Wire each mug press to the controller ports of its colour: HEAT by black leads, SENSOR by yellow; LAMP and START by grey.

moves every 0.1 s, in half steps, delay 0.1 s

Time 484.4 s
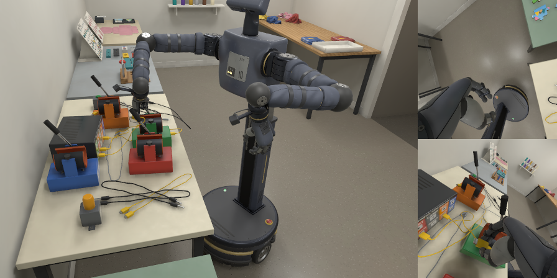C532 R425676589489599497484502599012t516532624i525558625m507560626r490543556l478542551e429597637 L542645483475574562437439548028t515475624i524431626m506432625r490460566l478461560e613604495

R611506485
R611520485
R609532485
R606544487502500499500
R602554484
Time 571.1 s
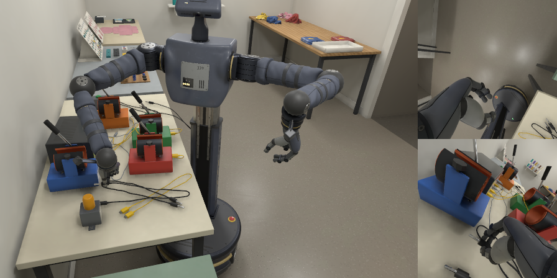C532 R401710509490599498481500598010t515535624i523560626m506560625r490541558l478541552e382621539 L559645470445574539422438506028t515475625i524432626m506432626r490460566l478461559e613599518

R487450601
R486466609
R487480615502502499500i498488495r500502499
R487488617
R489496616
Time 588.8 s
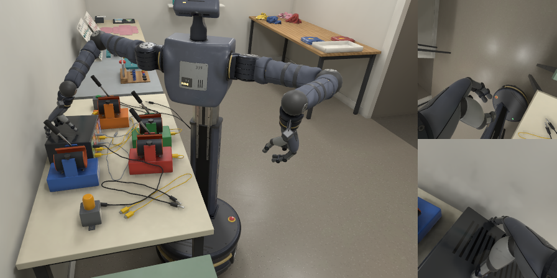C532 R334694576522597503404523486096t515487623i525618619m508617622r490540566l479539559e372602646 L558645470445574539421439506028t515475625i524432626m506432626r490460566l478461559e613599518

Ri496469510m498474504
Rm498474504
Rm498474503
Rm498475502
Rm498476501
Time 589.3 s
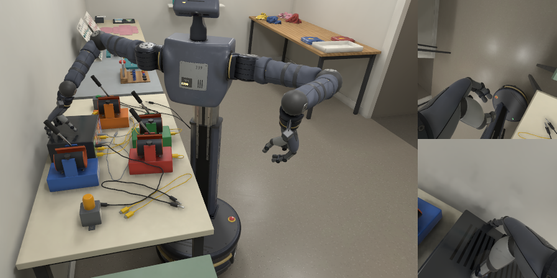C532 R334694575522597502404522485096t515488623i525609623m507609625r490540566l479539559e372602646 L558645469445574539421439506028t515475625i524432626m506432626r490460566l478461559e613599518

R528502514m498476501
hold
hold
Ri496480505
hold
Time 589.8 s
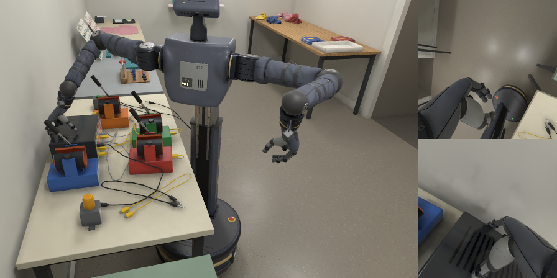C532 R335694575522597502404522485096t515487623i524605625m507605626r490540566l479539559e372602646 L558645469445574539421439506028t515475625i524432626m506432626r490460566l478461559e613599518

Rm497480500
hold
Ri496483504m498482499
hold
Rm498483499
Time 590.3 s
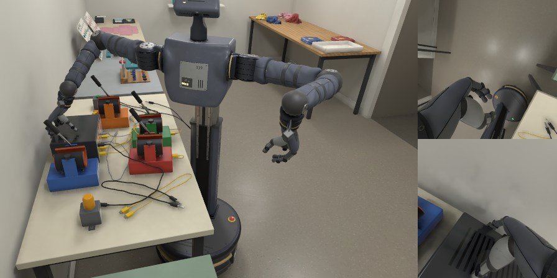C532 R335694575522597502404522485096t515487623i524603625m506603626r490540566l479539559e372602646 L558645469445574539421439506028t515475625i524432626m506432626r490460566l478461559e613599518

Ri497485503m498484500
R524502516i497486503m499485500
R529502516i497487503
R533502516i497487503m499485501
R536502517i497486503
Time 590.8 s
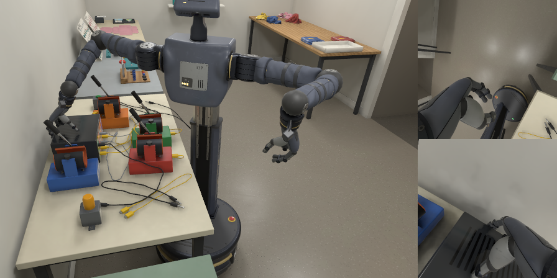C532 R336694575522597502404522485096t515488623i524605625m506605625r490540566l479539559e372602646 L558645469445574539421439506028t515475625i524432626m506432626r490460566l478461559e613599518

R538502518i497485504m499484501
R538502518
R538502518
hold
R522502515i496481505m498481502
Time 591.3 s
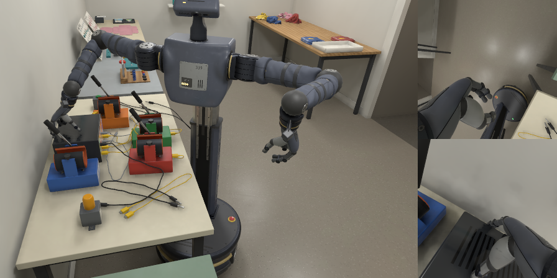C532 R339694576522598502404522485096t515487623i524608623m507609625r490540566l479539559e373601647 L558645469445574539421439506028t515475625i524432626m506432626r490460566l478461559e613599518

R506502513m498480502
R496496511i496482505
R493488509
R495480509
R501470508i497493502m499490500e510504513
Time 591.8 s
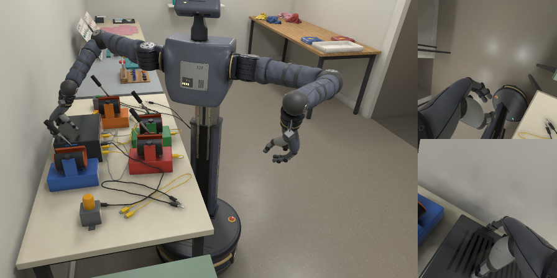C532 R336693576524597503404524485095t515487623i522597627m506598627r490540566l479539559e372601646 L559645469445574539421439506028t515475625i524432626m506432626r490460566l478461559e613599518

R507464506i499497501m499494500
R511464504i500499500m499496500
R505476502i501506499m500503500
Ri503512497m501511499
Ri503513497m502512499
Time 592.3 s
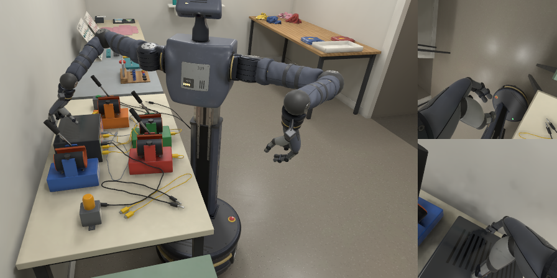C532 R337685577524597503404524487092t515488623i521594628m505595627r490540566l479539559e374601649 L560645470445574538422438507028t515475625i524432626m506432626r490460566l478461559e613600518

Rm501509499
Ri501504499
hold
Rt500503501i500499500m500499500
R507490497502502499500t500514502i500490501m500491500
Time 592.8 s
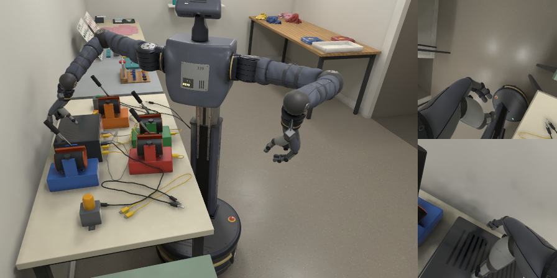C532 R337686577524597503404524487096t515488623i524605624m506606626r490540566l479539559e374601649 L560645470445574538422438507028t515475625i524432626m506432626r490460566l478461559e613600518

R517476495505504496500t500511501i500486501m500488500
R533456490505508491500t500513500i500488500m500489500
R547438484508510488500t500509500i500490500m500489500
R560428472510512487500t500512500i500489500m500488500e488504488
R563426460511514486500t500514500i500489500m500488500e477512471
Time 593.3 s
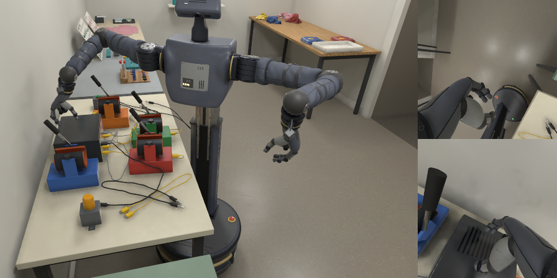C532 R345675574530595506405531494069t515505625i524587626m506590626r490540566l479539559e374600649 L559645470445574538421438507028t515475625i524432626m506432626r490460566l478461559e613600518

R560430443511516484500t500511500i500489500m500488500
R559440431512514482500t500510500i500488500m500488500
R553448416512514482500t500509500i500493500m500488500
R549460407510514483500t500508500i500494500m500494500
R546466404510516483500t500503500i500497500m500495500
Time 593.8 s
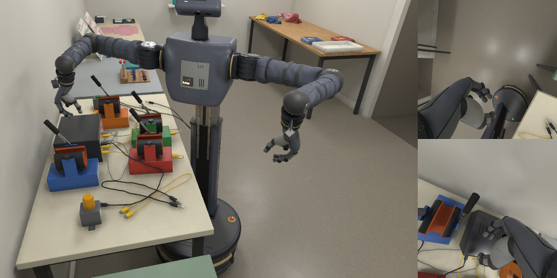C532 R361658557545589510411544511034t515522625i524571626m506571626r490540566l479539559e364603633 L559645470445574538421438507028t515475625i524432626m506432626r490460566l478461559e613599518

R543468403507516482500m500498499
R542470401507514482500t501508498i499494499m500494498r500500499l500500499
R543470403507514482500t500501500i500499500m500499500r500500501l500500501
R541472408506514484500
R536474417504512485500r500500501
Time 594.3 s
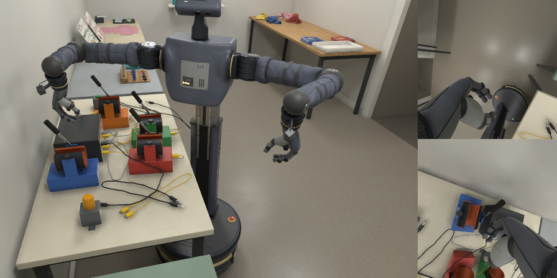C532 R374649530560579509422556527024t515527624i523566625m506567625r490540566l478539559e356605602 L559645470445574538421438507028t515475625i524432626m506432626r490460566l478461559e613599518

R529480435503510488500t500499500m500501500
R520488456503508492500i500501500
R510492478500504496500
R503496492
hold
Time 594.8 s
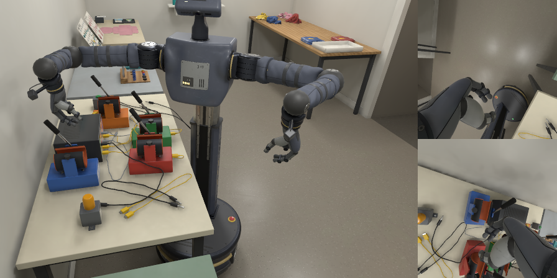C532 R380645517567574507428562533028t515525624i524568626m506568625r490540566l478539560e357605585 L559645470445574538421438507028t515475625i524432626m506432626r490460566l478461559e613599518

hold
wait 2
B500500499
B500500495
B500500488
B500500479
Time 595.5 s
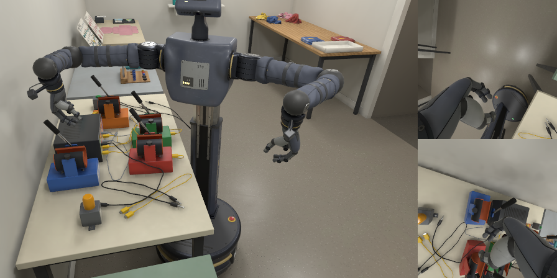C532 R379645518567574506429562534028t515525624i524568626m506568625r490540566l478539560e357605587 L558645469445574539422438507028t515475625i524432626m506432626r490460566l478461559e612599517

R497500503 B500500471
B500500463
L496498500 B500500456
B500500450
B500500444
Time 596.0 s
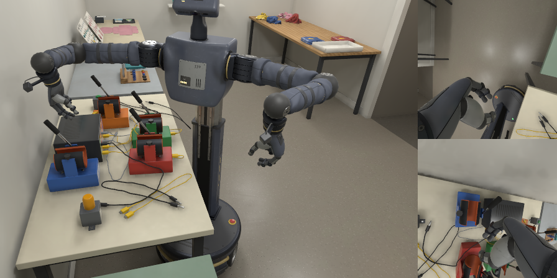C532 R369645535567574498434562543028t515525624i524568626m506568625r490540566l478539560e356605608 L540645462451574546423438517028t515475625i524432626m506432626r490460566l478461559e598599501

B500500438
R499500503500502500500 B500500432
L498500501 B500500427
B500500424
B500500421
